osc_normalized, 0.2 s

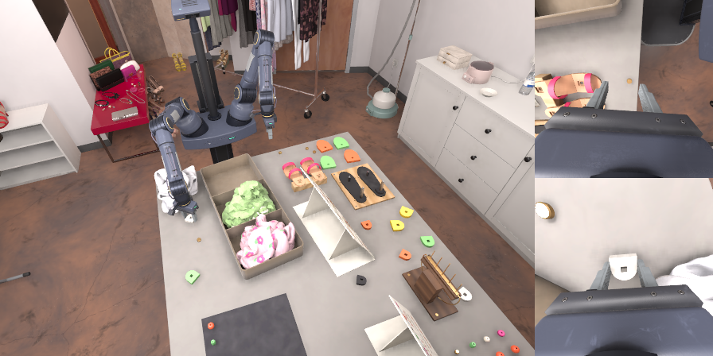R 643 -274 17, 0 0 -100, -63 -78 0, 46. L 351 250 183, 0 0 -100, -99 11 0, 55. Base. Camera 1688 -116 1241, -68 17 -71, 30 95 -7

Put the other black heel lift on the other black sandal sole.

[0.000, -0.003, 0.001, 0.011, -0.005, 0.003, 0.34, 0.000, 0.000, 0.000, 0.000, 0.000, 0.000, 0.00, 0.000, 0.000, 0.000]
